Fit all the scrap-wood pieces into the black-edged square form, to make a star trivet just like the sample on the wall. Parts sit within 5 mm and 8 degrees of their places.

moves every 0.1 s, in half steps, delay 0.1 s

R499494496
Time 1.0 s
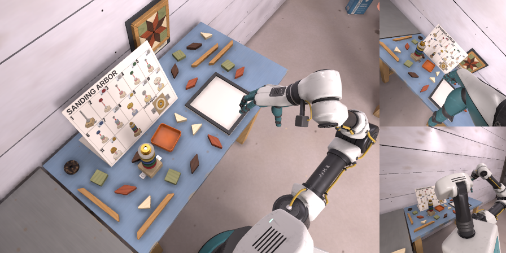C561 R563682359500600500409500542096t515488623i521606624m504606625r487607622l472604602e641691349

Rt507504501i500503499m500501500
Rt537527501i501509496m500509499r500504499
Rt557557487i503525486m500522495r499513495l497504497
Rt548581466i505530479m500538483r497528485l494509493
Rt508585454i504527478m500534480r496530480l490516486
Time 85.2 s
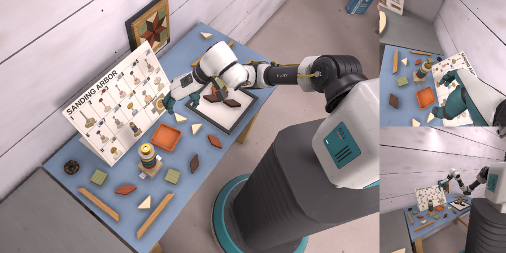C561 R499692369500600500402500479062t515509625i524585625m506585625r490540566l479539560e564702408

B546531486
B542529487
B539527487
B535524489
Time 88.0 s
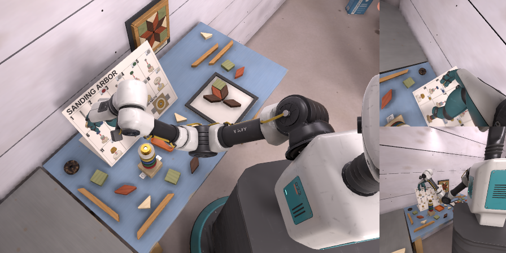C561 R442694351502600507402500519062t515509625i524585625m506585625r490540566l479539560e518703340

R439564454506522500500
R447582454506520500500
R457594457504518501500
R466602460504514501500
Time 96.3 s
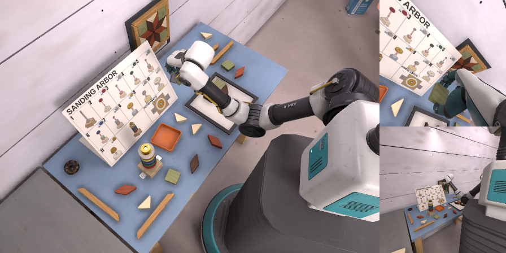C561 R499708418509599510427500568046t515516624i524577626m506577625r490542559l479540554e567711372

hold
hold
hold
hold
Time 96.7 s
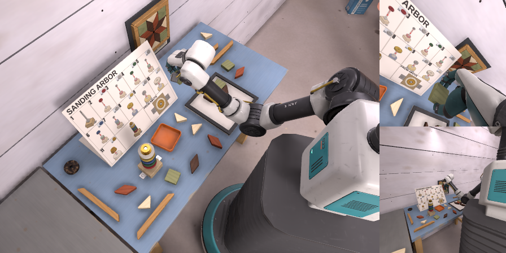C561 R499708419509599510427500568046t515516624i524577626m506577625r490542559l479540554e567711372

hold
R513496500
R525496500500498500500
R543496503500496500500
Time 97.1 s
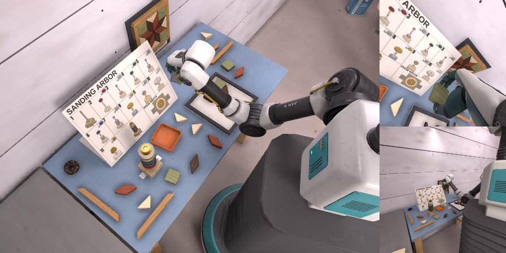C561 R500708419509599510427500568046t515516624i524577626m506577625r490542559l479540554e568712373

R556498503500494500500
R572504508500494500500
R583514509500494500500
R576540507500494500500
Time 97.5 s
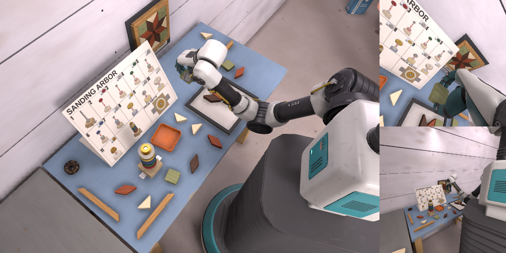C561 R512709420509599511424500566046t515516624i524577626m506577625r490542559l479540554e582716381

R562570503500494500500
R545590502
R532598500500496500500
R521602500
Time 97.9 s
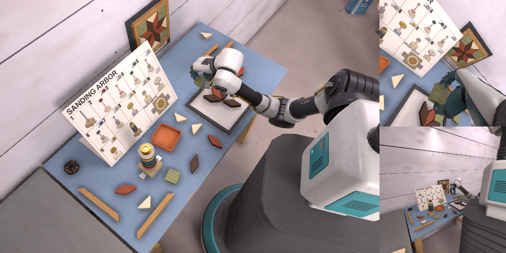C561 R524723422508599511422499563046t515516624i524577626m506577625r490542559l479540554e604720384

R515602500
R510590499
R506574500500500500500
R504552499
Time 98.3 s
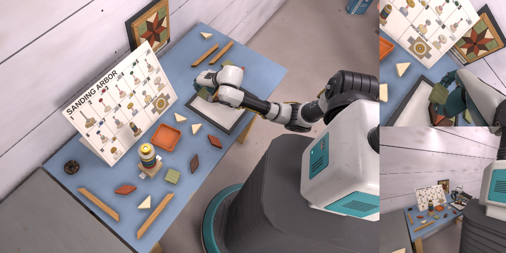C561 R527743422508599511422500562046t515516624i524577626m506577625r490542559l479540554e614722379

R501532497
R499516498
hold
hold
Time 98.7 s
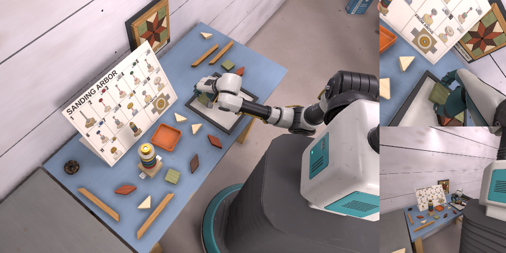C561 R527749422508599511422500562046t515516624i524577626m506577625r490542559l479540554e615722378

hold
hold
R499498498
hold
hold
hold
hold
hold
hold
R499498498
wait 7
R494500496500498500500
R492504496
R492508496
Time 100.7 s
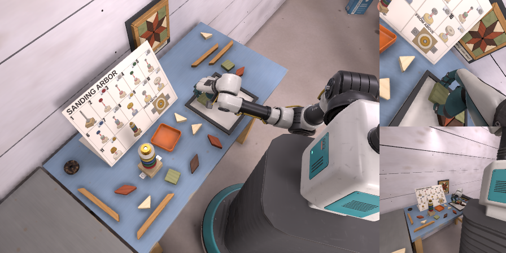C561 R526750422508599511421500561046t515516624i524577626m506577625r490542559l479540554e615723377

R497510497
R499510498
R501510497
R499512498
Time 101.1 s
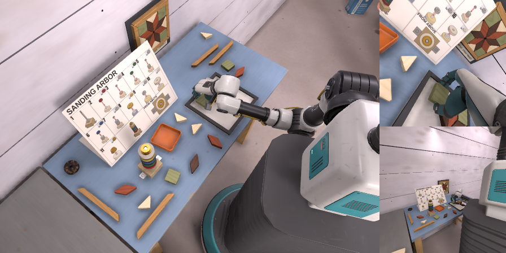C561 R526753422508599511421500561046t515516624i524577626m506577625r490542559l479540554e615723376

R499516498
R499516498
R499512498t500504500i499498500m500498500
R499504498t500501500i500499500m500499500
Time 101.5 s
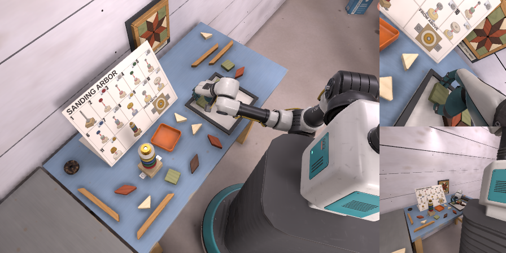C561 R526756422508599511421500561046t515516624i524577626m506577625r490542559l479540554e615723375

Rt500499500i500501500m500501500
Rt500497500i500503500m500503500
Rt500496500i500504500m500504500
Rt500497500i500504500
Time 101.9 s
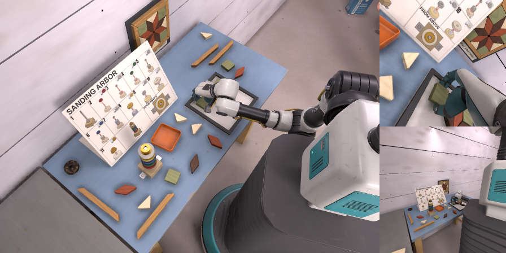C561 R526757422508599511421500561051t515514625i524579626m506580626r490542559l479540554e615723375

R499498498t500499500i500502500r500499503l500500502
Rr500498503
Rr500498503
Rr500500502l500500502
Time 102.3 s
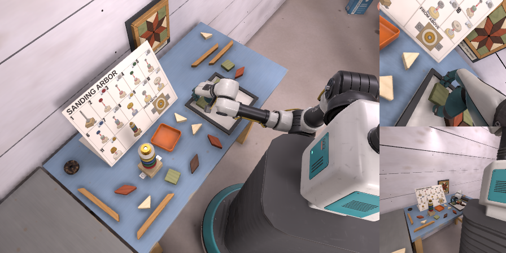C561 R526757422508599511421500561055t515512625i524582626m506582626r490540562l478540556e615723375

Rr500500502
Rr500500502l500500502
Rr500500502l500500502
hold
R499490498
R499476498l501499501
R499462504t500512500i500488500m500489500
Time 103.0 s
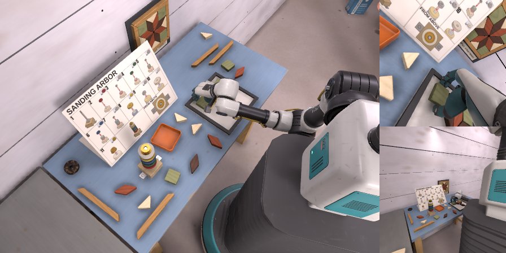C561 R526756422508599511421500561055t515512625i524582626m506582626r490540566l478540559e615723375

R501452516t500504500i500498500m500498500l501499500
R504454539498500501500t500503500i500496500m500496500
R505470568497502503500t500504500i500495500m500495500
R507486592497502503500t500504500m500494500
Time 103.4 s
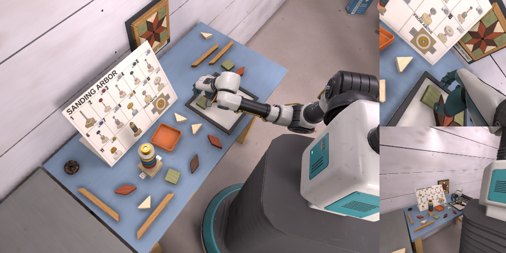C561 R526748427508599510421500561043t515518625i524576626m506576626r490540566l479539559e617719387

R508494609495504504500t500505500m500496500
R509496613495504504500t500504499i499497499m500497499
R508496615495504504500t500502500i500500499m500499500
R508496615496504506500
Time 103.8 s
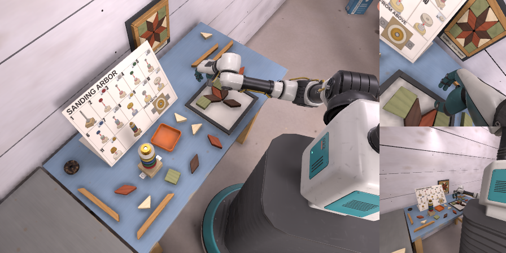C561 R528747449506600506423500563031t515524624i523569625m506570625r490540566l479539559e621706408

R508494615496504506500i500501500
R509494613497504505500
R508496611497502505500
R508500603497502505500
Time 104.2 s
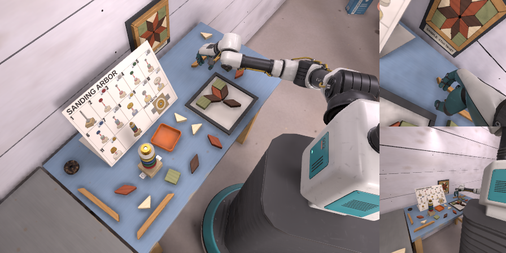C561 R529747472503600503424500565032t515523625i524570625m506570626r490540566l479539559e617697417

R507504592497502503500
R504508572499502503500
R503510554499502503500
R503512535
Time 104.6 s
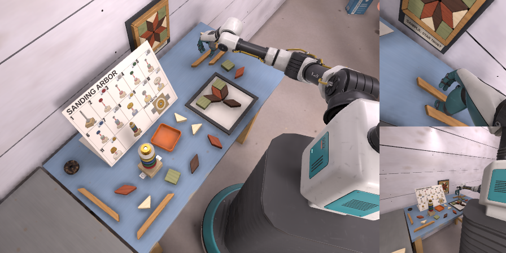C561 R531749490500600500425500566032t515523625i524570625m506570626r490540566l479539559e608694420

R502510518
R501508504
R502502499
hold
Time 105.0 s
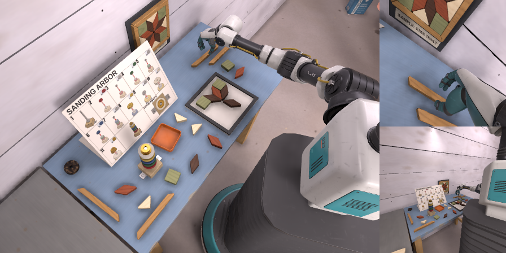C561 R531751494500600500425500566032t515523625i524570625m506570626r490540566l479539559e604694419

R501498497
hold
hold
hold
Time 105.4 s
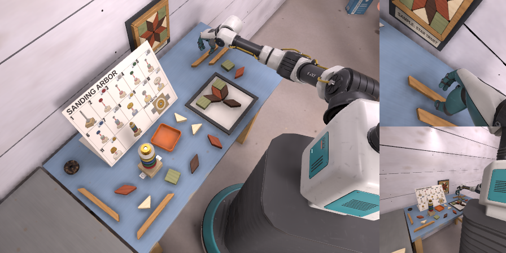C561 R531752494500600500425500566032t515523625i524570625m506570626r490540566l479539559e604694419

hold
hold
hold
R503494497
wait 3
R501506497
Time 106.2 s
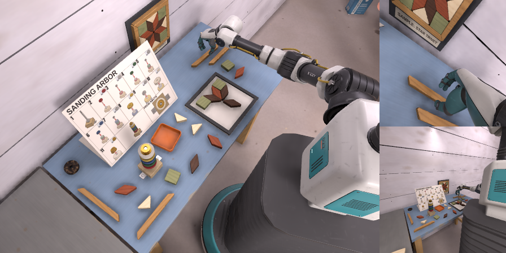C561 R531751494500600500425500566032t515523625i524570625m506570626r490540566l479539559e604694419

R501518497500502500500t500504500i500496501m500496500
R501528497
R501526497t500504499i500499500m500498499
R501520497t500508498i500497499m500496499r500501498l500500499
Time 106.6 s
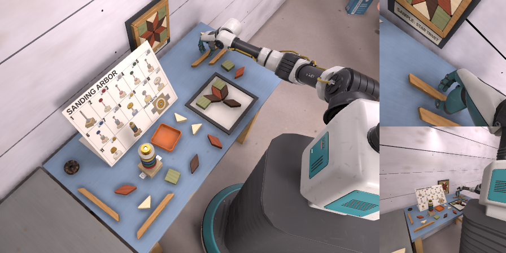C561 R531757494500600499426500567024t515527625i524567626m506567625r490540566l479539559e602696418

R501512497t500502500m500499500r500501500l500500501
Rt500504499i500495499m500497499r500500499l500500499
Rt500504499i500496499r500500497l500500497
Rl501500497
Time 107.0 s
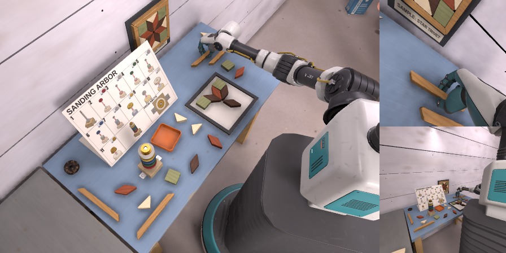C561 R531759494500600500426500567017t515532624i524563625m506564624r490540564l479539558e600696417

Rm500498500r500500497l501501497
Rr500500497l501501498
Ri499497500l500500498
Rt501504499m500498499r500501498l500501498
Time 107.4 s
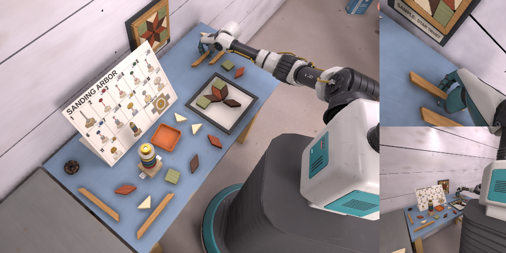C561 R531759494500600500426500567017t515532624i523563625m507564625r490540560l479540554e600696417

Rr500501498
Rt501505499i500497499m500497499l500501499
Rr499501499l500501499
R501494497r499501499
R501484497
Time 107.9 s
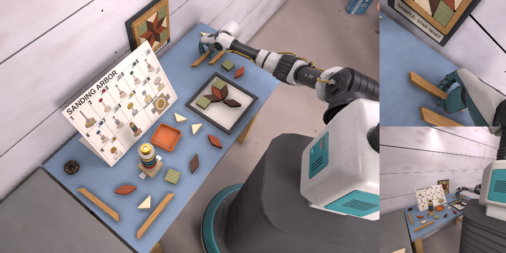C561 R531759494500600500426500567016t515532624i524562625m507563625r490542558l478541552e600696417

R501472496
R503458495
R501450491500502500500
R501448485500506500500
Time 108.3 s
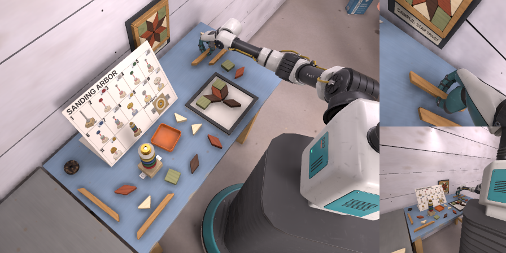C561 R531752494500600500426500567016t515532624i524563625m507563625r490542558l478542552e605695419

R502456474500512500500
R502466466500516500500
R500474460500518500500
R499484456500522500500
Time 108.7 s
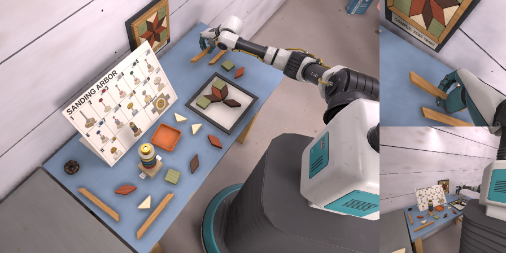C561 R531746488500600500433500574016t515532624i524563625m507563625r490542558l478542552e611694419

R499492452500524500500
R499498444500526500500
R499498439500528500500
R499498431498534501500
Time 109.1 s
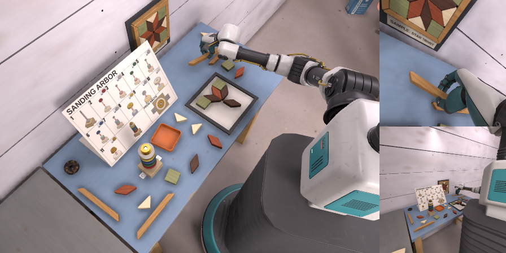C561 R531745477499600500448499585016t515532624i524563625m507563625r490542558l478542552e615699416

R498496427500538500500
R498496423499538498500
R496496422499538498500
R496496422499538498500
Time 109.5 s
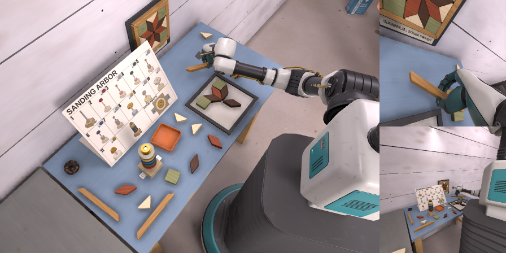C561 R530745463499600500472500596016t516532624i524563625m507563625r490542558l478542552e611708406

R495498420500540500500
R498498421500538500500
R498498421497538499500
R496496423497538499500
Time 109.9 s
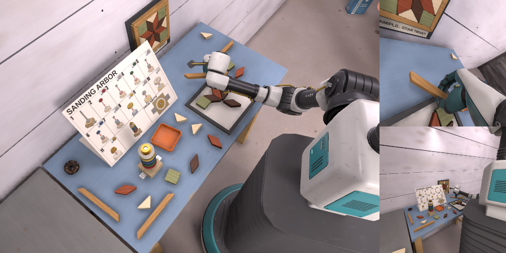C561 R530745448499600500499500600016t516532624i524563625m507563625r490542558l478542552e603717392

R496498422499538498500
R498498421499538498500
R498498421499538498500
R498498429500536500500
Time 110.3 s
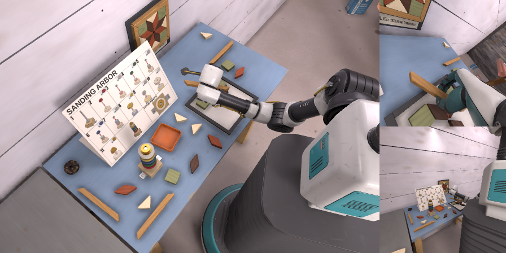C561 R529745432500600500525500597016t516532624i524563625m507563625r490542558l478542552e593721377

R497498438500530500500
R499498452500522500500
R500496466499516498500
R501496483
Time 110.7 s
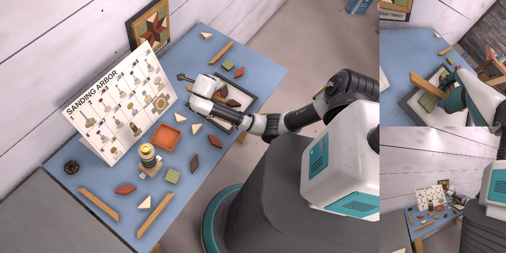C561 R529745422500600501542500591016t516532624i524563625m507563625r490542558l478542552e588722368

R499496492498504501500
hold
hold
hold
hold
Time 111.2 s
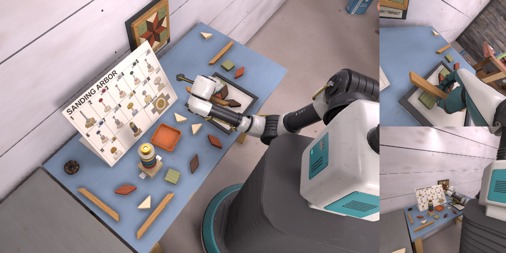C561 R529745422499600500543500590016t516532624i524563625m507563625r490542558l478542552e587722367

R500498500
hold
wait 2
B499498495
B497493481
